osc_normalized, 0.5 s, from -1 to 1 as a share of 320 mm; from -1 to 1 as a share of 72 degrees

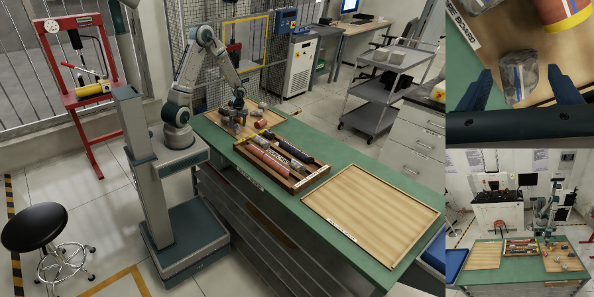R 440 13 56, 0 0 -100, 95 -31 -1, 68. Base. Camera -337 -1060 886, 42 68 -60, 84 -54 -1

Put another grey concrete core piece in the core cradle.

[0.000, 0.002, -0.033, 0.000, 0.000, 0.000, -0.24, 0.000, 0.000, 0.000]
